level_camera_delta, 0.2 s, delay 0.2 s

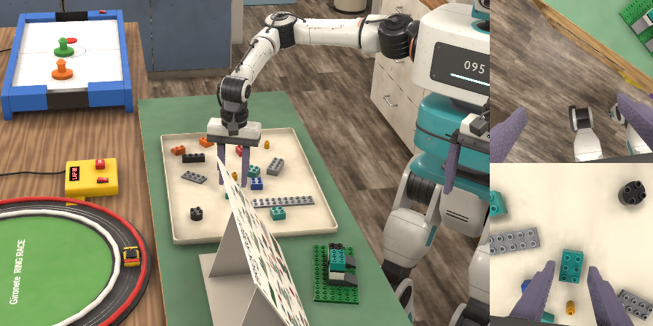R -7 992 1569, 0 100 0, -99 0 17, 46. L 492 790 1196, 0 100 0, -80 0 60, 128. Base. Camera 1042, 1 51 86, 100 -2 0

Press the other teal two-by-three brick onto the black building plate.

R501522501 L500500500 B500500500
